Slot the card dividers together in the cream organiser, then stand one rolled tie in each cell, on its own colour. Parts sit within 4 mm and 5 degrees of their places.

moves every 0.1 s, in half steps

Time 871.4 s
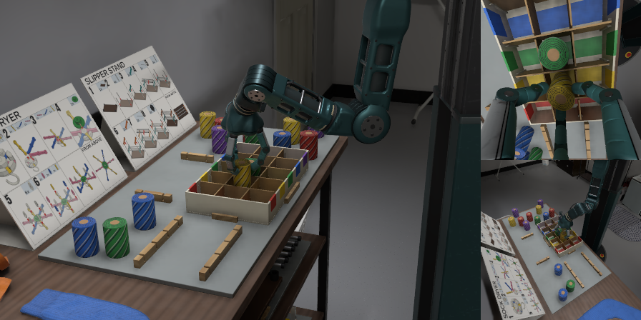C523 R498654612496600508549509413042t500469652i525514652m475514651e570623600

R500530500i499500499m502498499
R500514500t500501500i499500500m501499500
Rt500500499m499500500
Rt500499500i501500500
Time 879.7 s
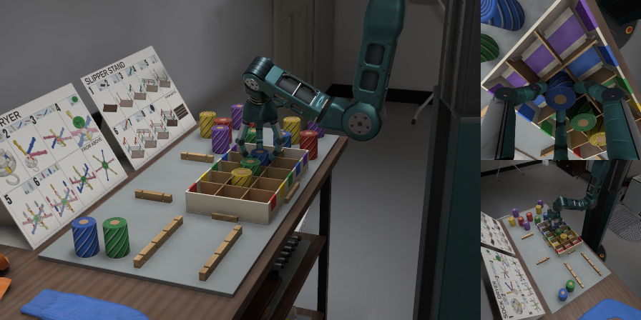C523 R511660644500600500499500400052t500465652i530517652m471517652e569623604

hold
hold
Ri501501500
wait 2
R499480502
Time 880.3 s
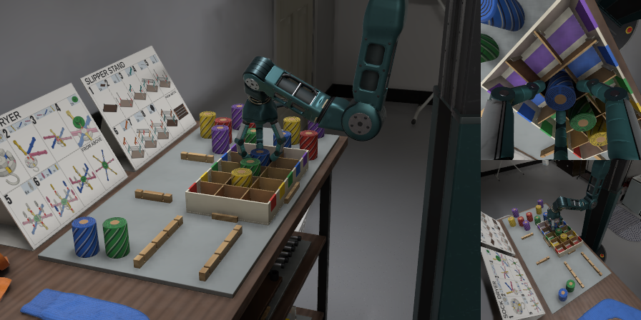C523 R511659644500600500499500400058t500463652i533519652m468519652e569623604

R500458507
R497442525500502500500
R496438546500504500500
R494456572500504500500
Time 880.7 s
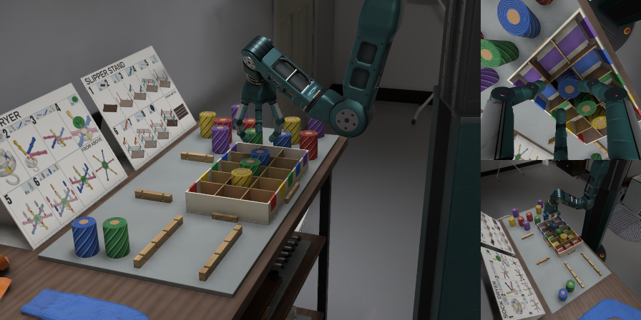C523 R510647651500600500498500400058t500463652i533519652m468519652e563622608

R492480596500506500500
R492502606500506500500
R493516604501506498500
R493522597503506500500
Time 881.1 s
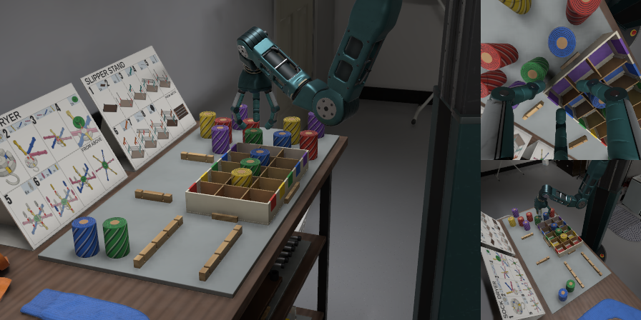C523 R509648671500600499494499400058t500462652i533519652m468519652e555619618

R493520587502506501500
R494516565502504501500
R496510542
R497506520
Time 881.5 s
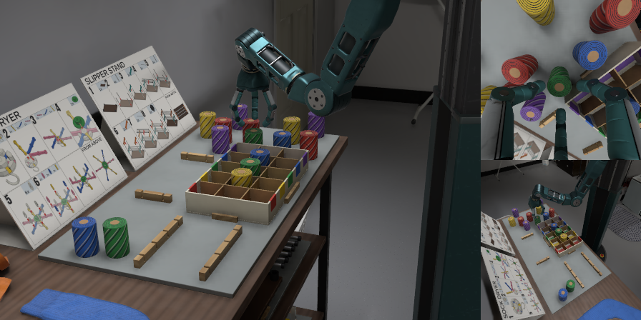C523 R508651686500600499491499400058t500462652i533519652m468519652e551616626

hold
hold
hold
hold
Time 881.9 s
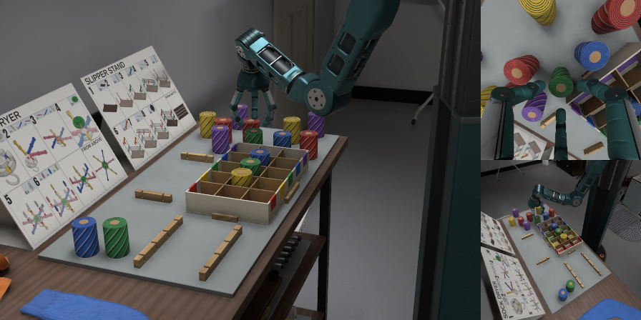C523 R508651686500600500491500400058t500462652i533519652m468519652e551616626

R500514500
R500528500500502500500
R501534498
R500534497t500502500i498499500m501499500
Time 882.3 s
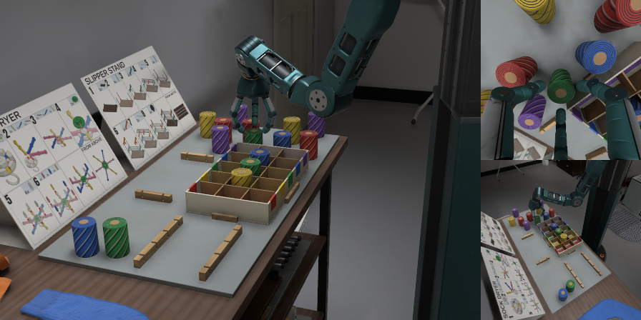C523 R508657686500600500490500401058t500463652i533519652m468519652e552616625

R498530499t500507500i493496500m506496500
R500520500t500501500i498499500m501499500
R500508500t500504499i494496498m506496498
Rt500503500i497499500m502499500
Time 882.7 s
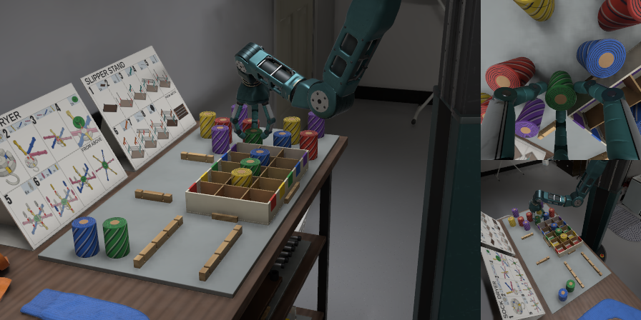C523 R507661686500600500490500401048t500467652i528516651m472516651e553617624

R500500500t500503501i497498501m503498501
R500496500t500499500i499500500m501500500
R500482500t500503499i493496498m507496498
R501464498t500508497i488493495m512493495
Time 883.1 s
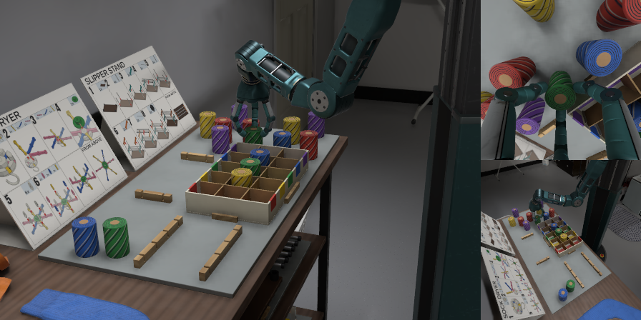C523 R508658686500600500490500401046t500467652i527515652m473516652e552617624

R502440487500496500500t500510497i488493495m512493495
R506424472500494500500
R509426450500490500500
R515440429498486499500
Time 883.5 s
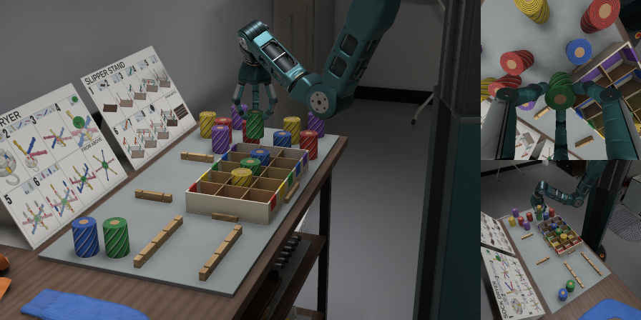C523 R509643678500600501496500400044t500469652i526515652m474515651e552617623

R517458413498484499500m510494497
R519474407498482499500
R519486403500480500500
R520494401500480500500
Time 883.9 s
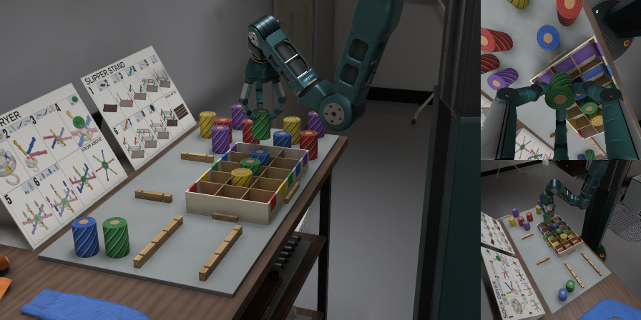C523 R512638660499600501508501400043t500470651i526515652m475514651e558621614

R520498401498482499500
R520498401498482499500
R519502400498480499500
R518508401498480499500
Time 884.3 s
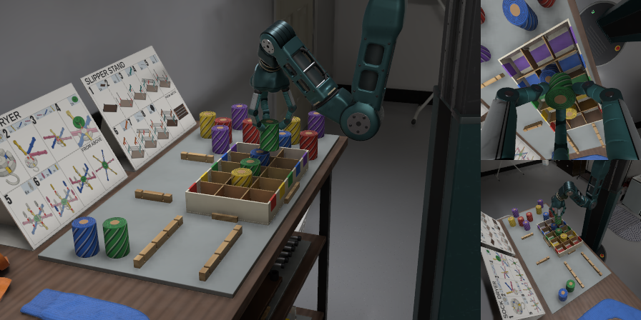C523 R517637639500600501522501403042t500470651i526515651m476514651e568623604

R518516411498482499500
R516524427497486500500
R510530453497492500500
R502528477498496499500
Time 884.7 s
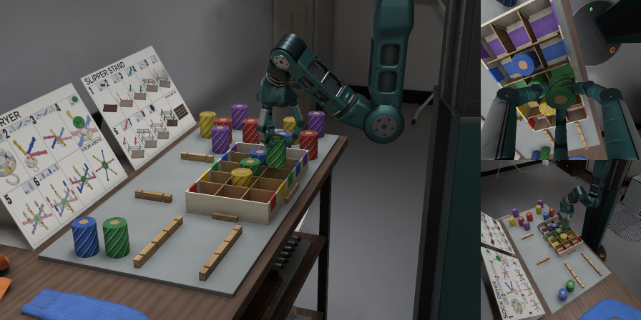C523 R520643622500600501533501405041t500470651i525515651m476514651e579624601

R499518492
Ri489493496m508496497
R500500500
hold
R500502500t500505498i492494497m506497498
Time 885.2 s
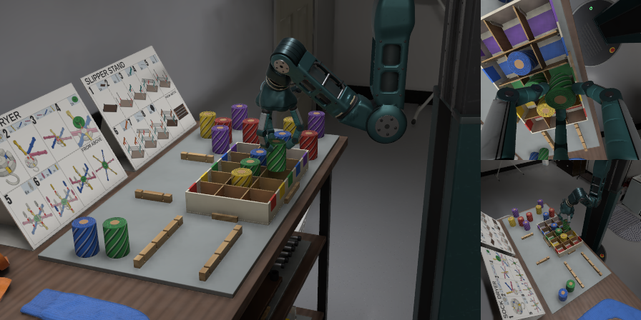C523 R520644622500600500533500406041t500470651i525514651m476514651e580624601

R502520501t500503499i494495498m504498499
R502540501t500502499i496496498m502499499
R502556501t500501500i497497499m501500500
R501560498i498497499m500501500
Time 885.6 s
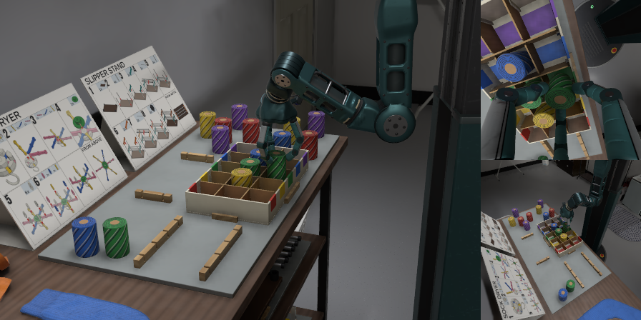C523 R520654622501600500533500406043t500469652i525515651m475514651e585623601

R501548498t500501500i499497499
R500530500i499498500
R500514500t500501500i500499500
Rt500499500i501500500m501500500
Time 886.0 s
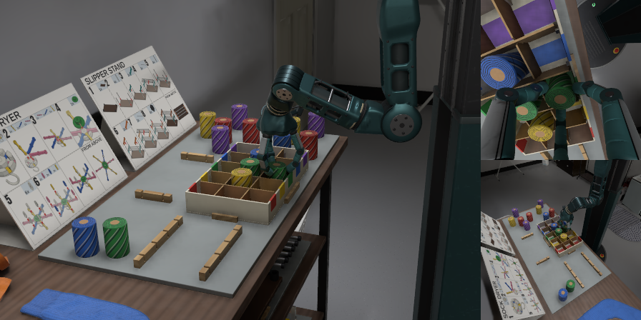C523 R520660622500600500533500406045t500468652i526515652m474515652e588623600

R500500500m499500500
Rt500498500i501501500m498501500
Rt500497500i502501500m498501500
Rt500496500i503502500m497502500
Rt500498500
Rt500499500i503502500m496502500
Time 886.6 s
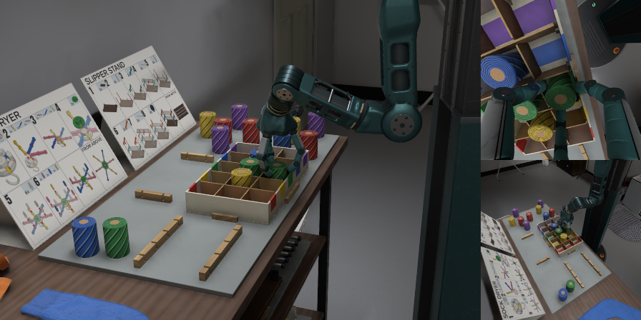C523 R520660622500600500533500406052t500464652i529517652m471517652e588623600

Rt500499500i503502500
Rm497502500
Rt500499500
Ri501501501m499501501
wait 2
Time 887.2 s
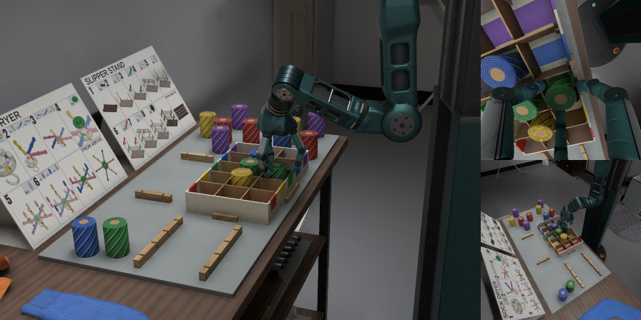C523 R520660622500600500533500406059t500463652i533519653m467519653e588623600

R500480503t500499500
R501458508
R504442525500502500500
R510436547500504500500
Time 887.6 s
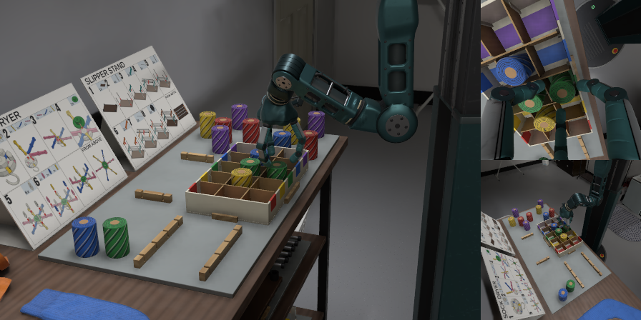C523 R521652625500600500532500405060t500462652i533519653m467519653e585623600

R514448572500506500500
R517468592500508500500
R519488603500508500500
R518502605501508498500
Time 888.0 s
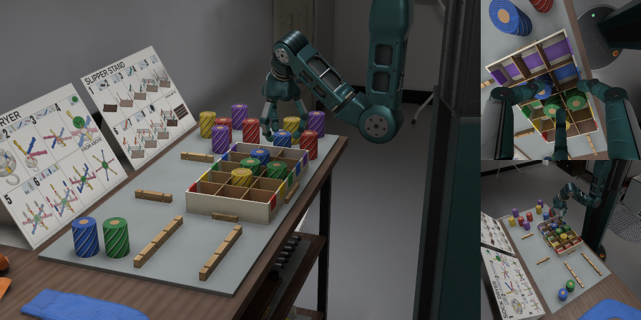C523 R524644643500600499527499404060t500462652i533519653m467519653e577624601

R518510605503510500500
R519512603503510500500
R519512603503508500500
R518512605502508501500
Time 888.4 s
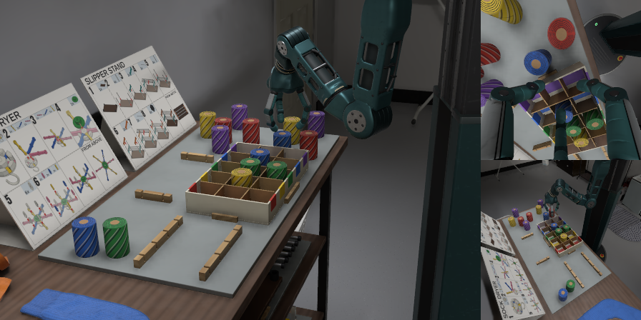C523 R529646666500600500521500402060t500462652i533519653m467519653e571623608

R518514605500510500500
R519514603501510498500
R517512602503508500500
R517512602502508501500
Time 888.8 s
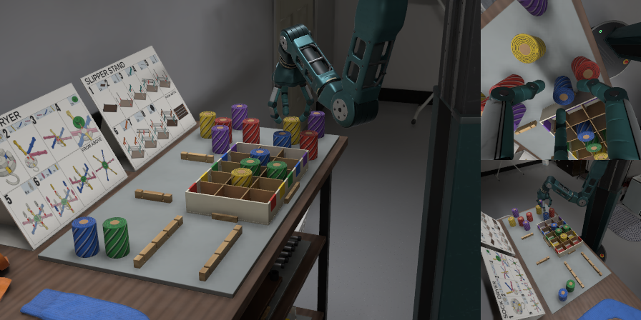C523 R533649688500600499514499401060t500462652i533519653m467519653e566621621

R516512596502508501500
R515510585503508500500
R508508563503506500500
R505506541
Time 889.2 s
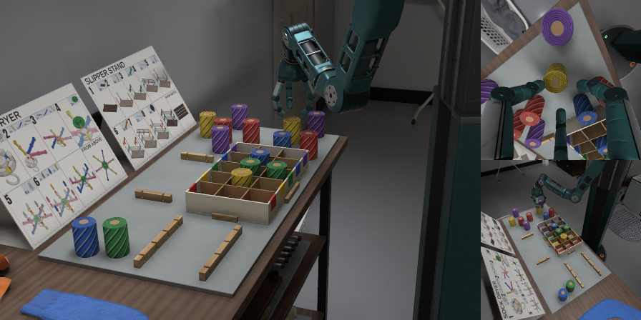C523 R536651707500600500509500400060t500462652i533519653m467519653e563616633

R503502520500502500500
hold
hold
hold
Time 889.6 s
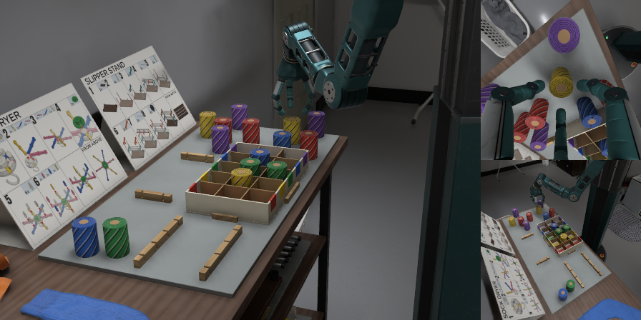C523 R537651709500600500508500400060t500462652i533519653m467519653e563616635

R500514497
R500528497
R498536499
R498536499t500502501i497498500m503498500
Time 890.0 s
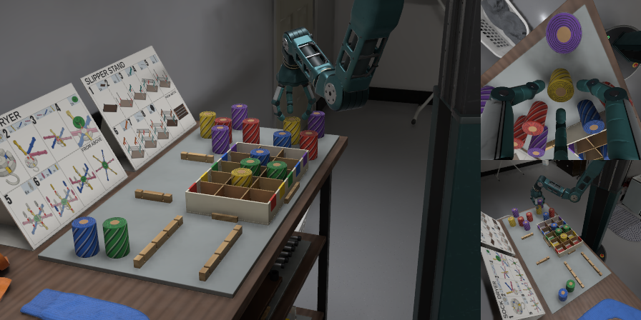C523 R537655709500600500508500400060t500462652i533519653m467519653e563616633

R498528499t500508501i495497500m505497500
R500518500t500510500
R500510500t500506500i495497500m505497500
Rt500501500i495497500m505497500
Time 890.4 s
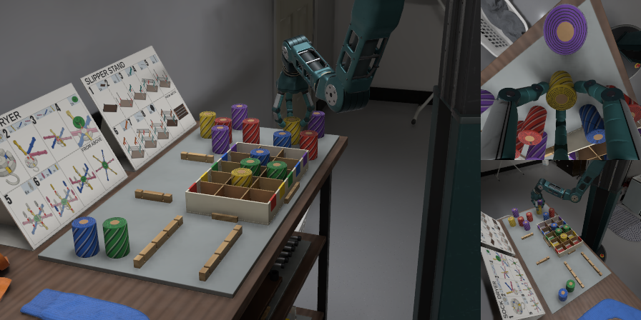C523 R536661709500600500508500400048t500469653i529517653m472516653e563617632

Rt500504498i494497498m505497498
R501498498t500509497i490494496m510494496
R501482498t500513496i485491494m514492494
R498458496t500512496i486492494
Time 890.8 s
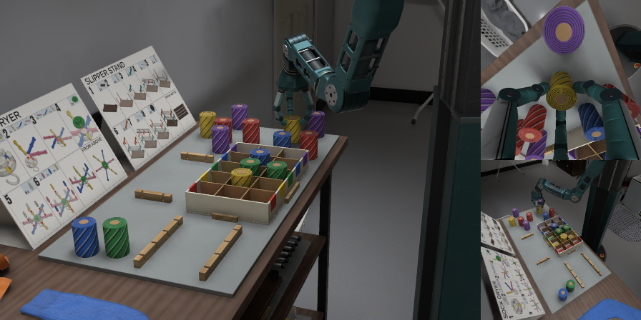C523 R536658709500600500508500400044t500471652i527516652m474515652e564617632

R493434485502498501500
R489418467500494500500m512493495
R483424443500490500500
R475440422500488500500
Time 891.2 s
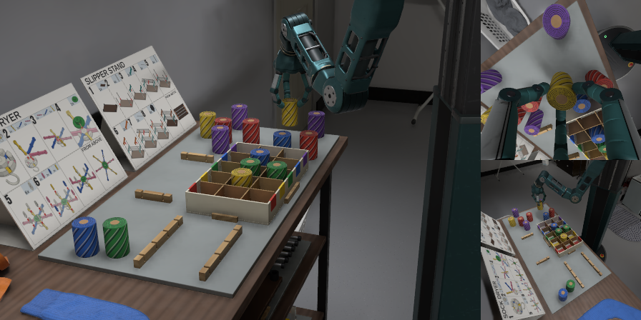C523 R533642700499600501513501401042t500471652i526515652m475515652e562617631

R471460407498488499500
R469476400498486499500
R470486396498484499500i489493496m510493496
R474492394498484499500
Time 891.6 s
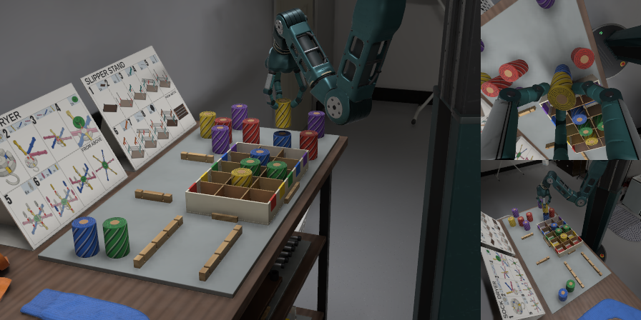C523 R527637678500600501524501403041t500471652i525514651m475514651e563620621

R474494394497484500500
R474496394497484500500i490493496m510493496
R476496393498484499500i490493496m510493496
R478496395498484499500i491493496m509493496
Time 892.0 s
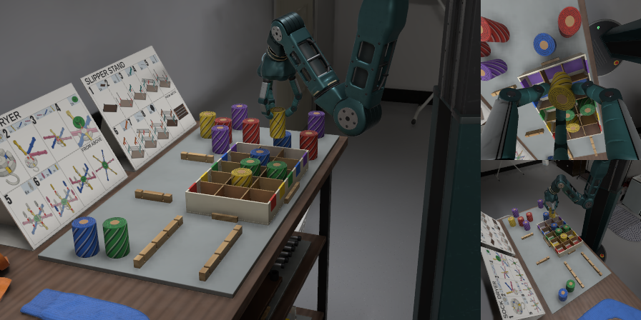C523 R522636655500600501535501406040t500472652i525514651m476514651e566623610

R480494396499486502500i491493496m509493496
R481494394499486502500i491493496m509493496
R482494393497484500500i491492496m509493496
R482496393498484499500i491492496m509493496
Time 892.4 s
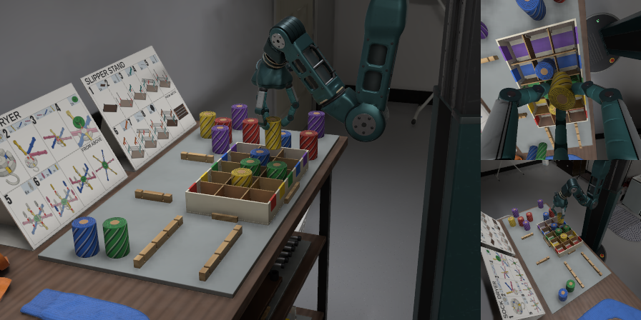C523 R517634632500600501546501411040t500472652i525514651m476514651e571623603

R484502394498484499500i491492496m509493496
R484512397497486500500i491492496m509493496
R489526407497488500500i491492496m509493496
R490538423498488499500i491492496m509493496
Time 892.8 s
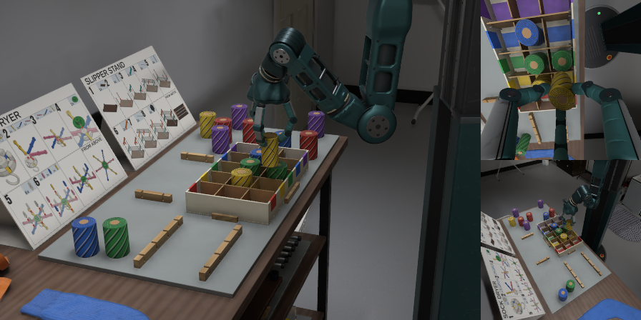C523 R515637613500600501554501416040t500472652i525514651m476514651e574624601

R493542452i492492496m509492496
R497536480i492492496m508492496
R499522494i492492496m508492496
R500508500499498502500i492492496m508492496
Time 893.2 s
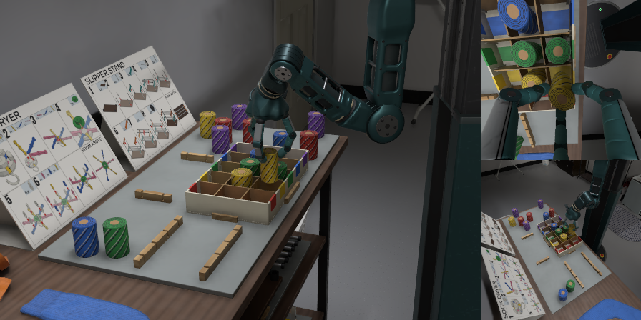C523 R514645606500600500556500417039t500472652i524514651m476514651e578624601

R500500500i492492497m508492497
Ri492492497m508492497
R500502500t500509497i494493497m506493497
R497520500t500507498i496494498m504494498
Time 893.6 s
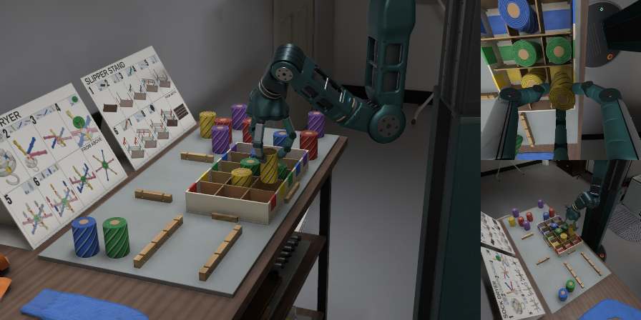C523 R514645606500600500557500418040t500472652i524514651m476514651e578624601

R497542500t500505498i498495499m502495499
R499556502i499496499m501496499
R500560500t500504499i499496500m501497500
R502548501t500503499i499497499m500497499
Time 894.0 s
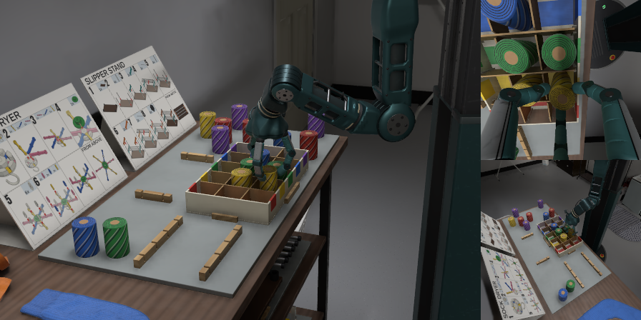C523 R514657606500600500557500418042t500472652i526515652m474515652e584623602

R500528500t500502499i499498499m501497499
R500514500t500501500i499499500m501499500
Rt500499500i499500500m501500500
Rt500499500i501500500m499500500
Rt500498500i501501500m499501500
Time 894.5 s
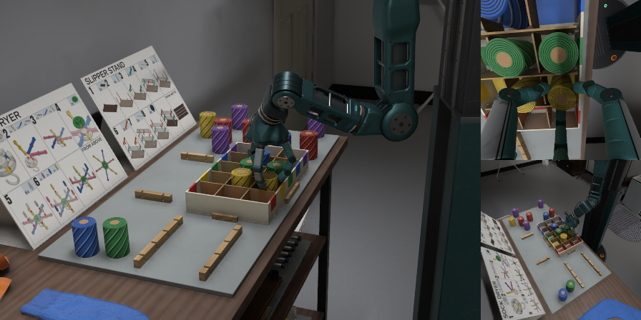C523 R514660607500600500557500418046t500470652i528516652m473516652e586623603

Rt500498500i502501500m498501500
Rt500494500i505503500m495503500
Rt500493500i505503500m495503500
hold
hold
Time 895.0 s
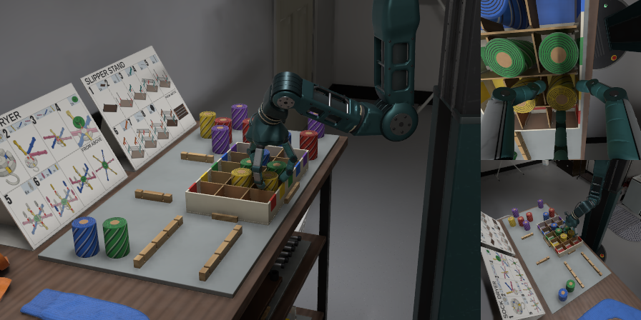C523 R514660607500600500557500418057t500464652i532518652m468518652e586623603

hold
hold
R499480502500502500500
R501460506
R505444524500506500500
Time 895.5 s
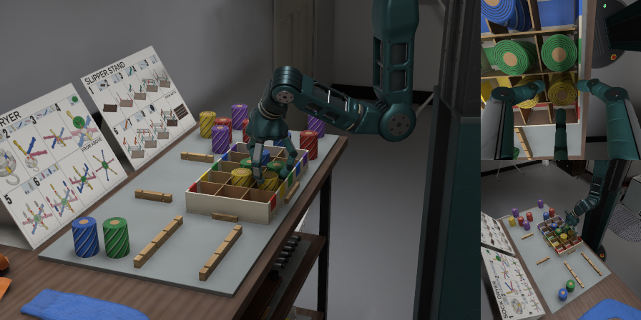C523 R514656607499600500556501417059t500462652i533519652m467519652e584623602

R510438544500512500500
R512448568500520500500
R515468588501524498500
R518488597501526498500
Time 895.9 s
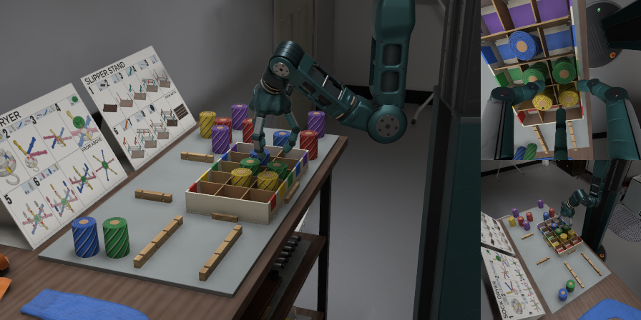C523 R516645621499600500545500411059t500462652i533519652m467519652e579624601

R518502600501528498500
R518510600501528498500
R517514602500528500500
R518516600502528501500
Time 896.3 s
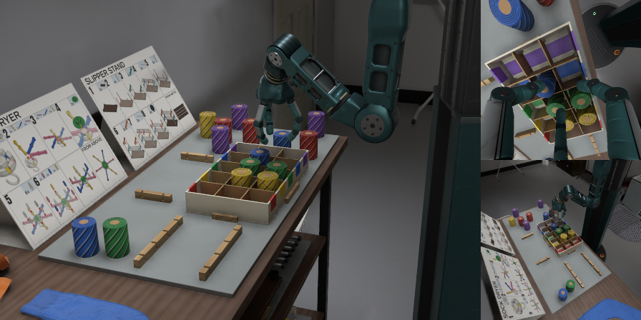C523 R520646643500600499525499403059t500462652i533519652m467519652e575624602

R517516602503528500500
R517514602501528498500
R518514600503528500500
R517514592503526500500
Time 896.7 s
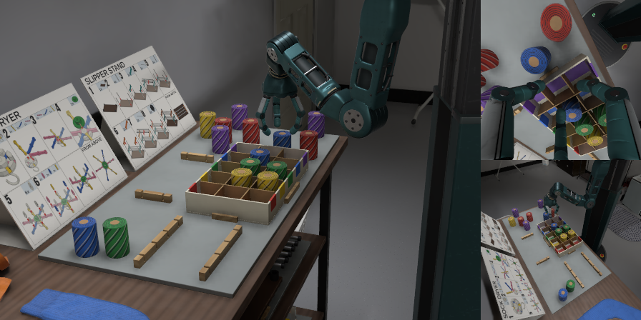C523 R525649665500600499504499400059t500462652i533519652m467519652e569623609

R514512582503522500500
R509508561503518500500
R506506539501512498500
R503504520
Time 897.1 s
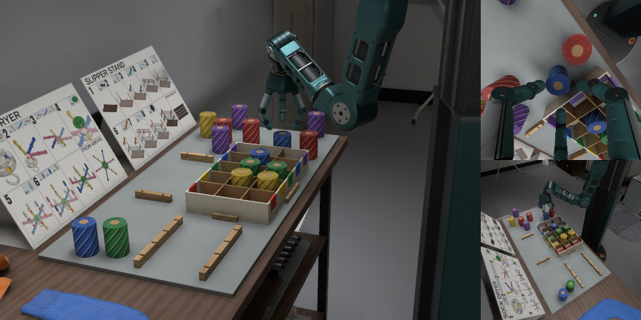C523 R527651678500600500491500400059t500462652i533519652m467519652e564622616

hold
R500500500502500501500
hold
R501502498
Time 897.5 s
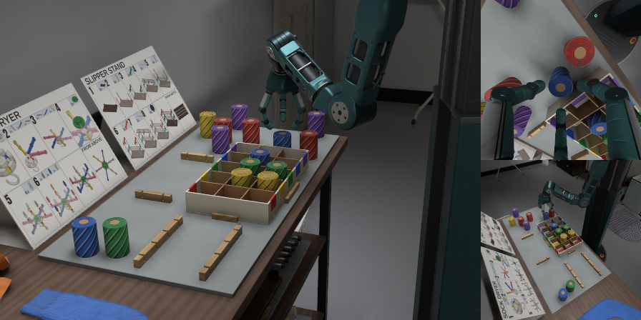C523 R527651679500600500490500400059t500462652i533519652m467519652e564621616

R500514500
R500526500
R500534500
R500536500t500502500i498499500m502499500
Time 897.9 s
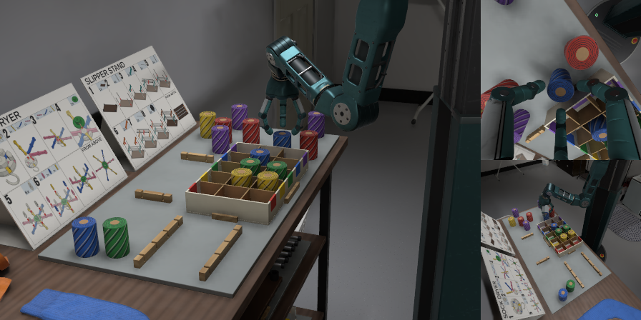C523 R527656679500600500490500400059t500462652i533519652m467519652e566622615

R500528500t500508500i493496500m507496500
R500518500t500501500i498499500m502499500
R500510500t500505499i493496498m507496498
Rt500503500i497498500m503498500
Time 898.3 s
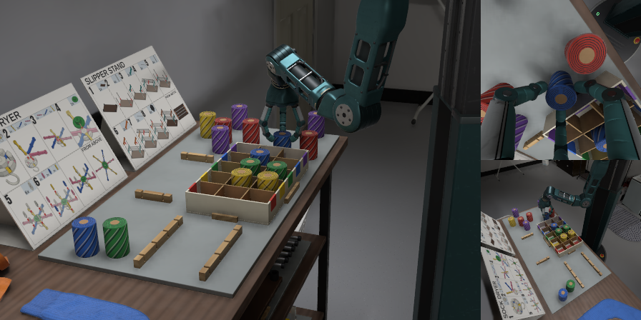C523 R527661679500600500490500400051t500466652i529517652m471517652e567622614

Rm504498500
R500496500t500501500i498499500m502499500
R498482499t500504498i493496497m507496497
R498464499t500509497i487493495m513493495
